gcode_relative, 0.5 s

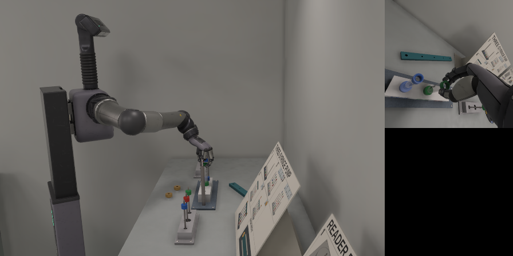R 409 -353 132, 0 2 -100, 51 -86 -2, 15, tips 12 25 104, 20 53 105, 5 53 105, -8 35 47. Base. Camera -221 -1710 604, 39 90 -21, 91 -40 -4

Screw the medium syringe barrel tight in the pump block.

G91 G1 X0.1 Y0.4 Z-0.4 A0.1 B0.1 C15.6 S21.2
M100 (thumb) -2.4 -10.3 2.2
M100 (index) 0.9 7.2 1.0
M100 (middle) 0.0 6.9 1.9
M100 (ring) 0.0 -1.2 1.5
